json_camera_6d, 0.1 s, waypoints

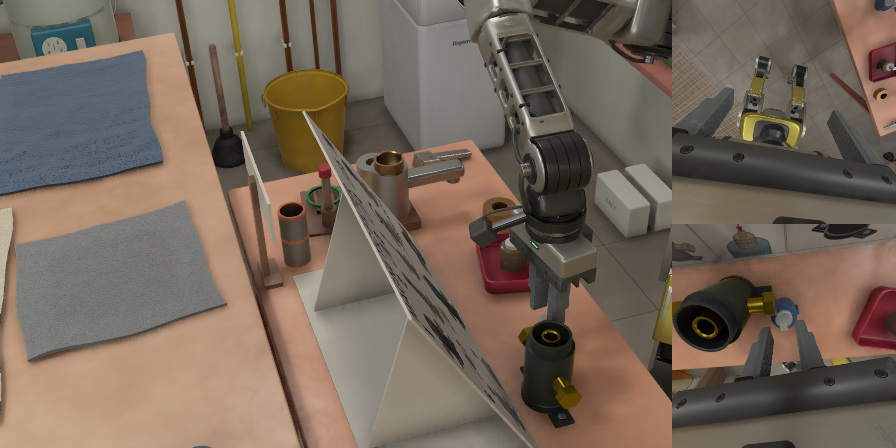R 257 102 1144, 8 81 59, -38 -52 77, 27. L 536 -176 1004, 7 80 59, -86 -25 45, 110. Base. Camera 855, -8 -80 -59
{"right": {"position": [0.257, 0.102, 1.144], "rotation": [-0.923, 0.280, -0.265, -0.378, -0.522, 0.765], "gripper": 0.027}, "left": {"position": [0.536, -0.176, 1.004], "rotation": [-0.507, 0.540, -0.672, -0.859, -0.248, 0.448], "gripper": 0.110}, "base": [0.000, 0.000, 0.000]}

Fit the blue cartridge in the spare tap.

{"right": {"position": [0.259, 0.118, 1.157], "rotation": [-0.923, 0.279, -0.264, -0.376, -0.521, 0.766], "gripper": 0.027}, "left": {"position": [0.535, -0.176, 1.004], "rotation": [-0.507, 0.540, -0.672, -0.859, -0.248, 0.448], "gripper": 0.110}, "base": [0.000, 0.000, 0.000]}
